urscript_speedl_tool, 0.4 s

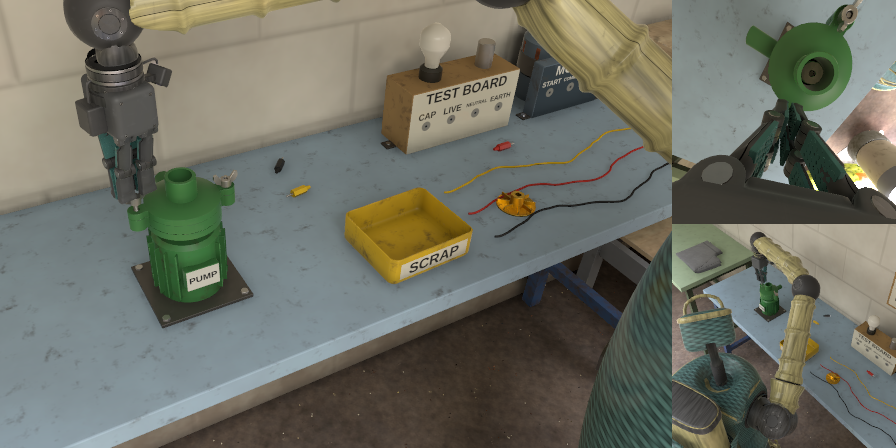R -238 538 756, 0 100 0, 69 0 -72, 3. Camera 1519, 3 62 79, 100 -5 0

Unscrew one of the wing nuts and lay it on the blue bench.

speedl(in_tool([-0.005, 0.004, -0.041, 0.00, 0.00, 0.00]), a=5)
rq_move(255)
